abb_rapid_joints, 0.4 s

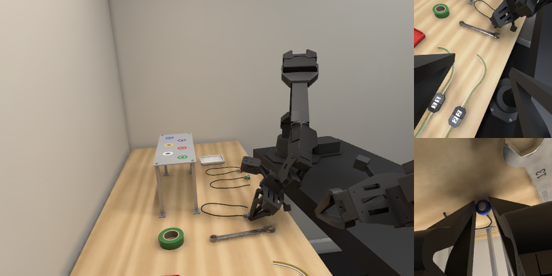R joints 63 30 104 -45 57 118, 355 -154 16, 52 -28 -81, 44 90 -3, 16. L joints 42 -7 126 59 28 93, 317 131 190, 22 -74 -64, -98 -18 -13, 66. Camera 589 467 443, -18 -94 -29, -98 21 -5
T_ROB_R: MoveAbsJ [63.0,30.3,103.7,-44.6,56.6,117.7], vmax, fine, tool0;
T_ROB_R: g_MoveTo 16.5;
T_ROB_L: MoveAbsJ [41.7,-7.3,126.1,59.1,28.2,92.8], vmax, fine, tool0;
T_ROB_L: g_MoveTo 66.0;

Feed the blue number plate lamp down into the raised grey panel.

T_ROB_R: MoveAbsJ [62.2,22.4,104.2,-41.9,59.8,97.9], vmax, fine, tool0;
T_ROB_R: g_MoveTo 11.8;
